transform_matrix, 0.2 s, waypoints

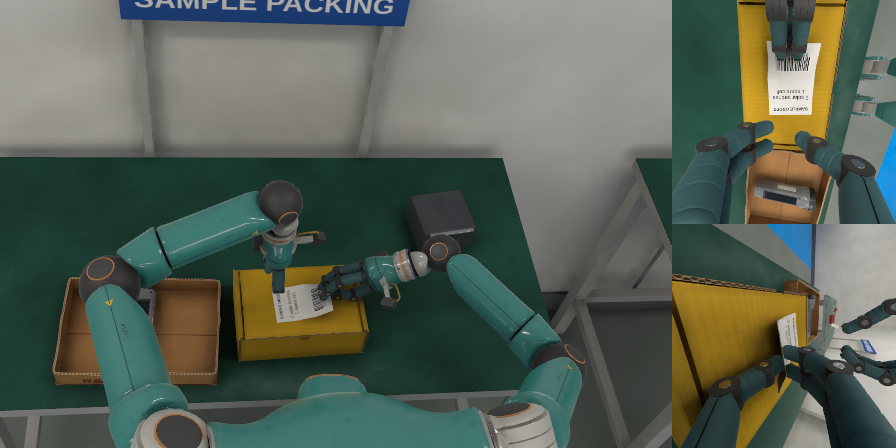R 473 -48 893, -3 88 -47, -1 47 88, 0, tips 0 -7 144, 12 5 146, -12 6 146. L 470 57 958, 5 -2 -100, -100 -2 -5, 23, tips 0 21 145, 12 -19 146, -12 -19 146. Base. Camera -393 185 2250, 60 -16 -79, -11 -99 11
right matrix: -0.999 -0.014 -0.029 0.473 -0.032 0.473 0.881 -0.048 0.002 0.881 -0.473 0.893; gripper: 0.000; thumb: 0.000 -0.007 0.144; index: 0.012 0.005 0.146; middle: -0.012 0.006 0.146
left matrix: 0.016 -0.998 0.053 0.470 -1.000 -0.017 -0.019 0.057 0.020 -0.053 -0.998 0.958; gripper: 0.023; thumb: 0.000 0.021 0.145; index: 0.012 -0.019 0.146; middle: -0.012 -0.019 0.146
base: 0.000 0.000 0.000

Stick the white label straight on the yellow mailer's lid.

right matrix: -1.000 -0.011 -0.025 0.473 -0.027 0.473 0.881 -0.048 0.002 0.881 -0.473 0.893; thumb: 0.000 0.000 0.141; index: 0.012 -0.001 0.143; middle: -0.012 0.000 0.143
left matrix: 0.016 -0.998 0.053 0.471 -1.000 -0.017 -0.019 0.056 0.020 -0.053 -0.998 0.954; index: 0.012 -0.020 0.146
